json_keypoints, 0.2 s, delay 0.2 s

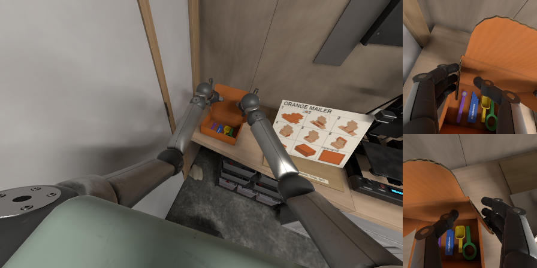R 807 -69 199, 71 -6 -70, -19 -97 -12, 44, tips 0 -31 145, 23 30 147, 0 30 147, -23 34 147. L 840 122 202, 71 -14 -69, -4 -99 16, 28, tips 0 16 139, 23 -28 145, 0 -30 145, -23 -34 146. Base. Camera 132 21 717, 62 17 -77, 26 -97 0
{"right": {"points": [721.5, -62.0, 283.6, 812.8, -37.9, 203.1, 800.5, -99.8, 195.7], "thumb": [0.0, -30.9, 144.6], "index": [23.0, 30.2, 146.6], "middle": [0.0, 30.3, 146.6], "ring": [-23.0, 33.7, 147.2]}, "left": {"points": [754.7, 138.9, 285.3, 838.5, 98.2, 205.9, 840.6, 146.1, 198.3], "thumb": [0.0, 15.7, 139.5], "index": [23.0, -28.3, 145.0], "middle": [0.0, -30.5, 145.3], "ring": [-23.0, -33.5, 145.9]}, "base": [0.0, 0.0, 0.000]}

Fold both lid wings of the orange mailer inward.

{"right": {"points": [721.0, -56.4, 283.0, 806.4, -45.3, 197.7, 802.5, -79.6, 196.4], "thumb": [0.0, -8.7, 137.6], "index": [23.0, 18.6, 143.6], "middle": [0.0, 17.9, 143.7], "ring": [-23.0, 20.0, 143.9]}, "left": {"points": [750.7, 132.0, 283.9, 830.3, 87.3, 201.1, 837.2, 143.2, 196.7], "thumb": [0.0, 25.0, 144.5], "index": [23.0, -29.8, 146.0], "middle": [0.0, -30.2, 146.2], "ring": [-23.0, -29.3, 146.9]}, "base": [0.1, -0.1, 0.000]}
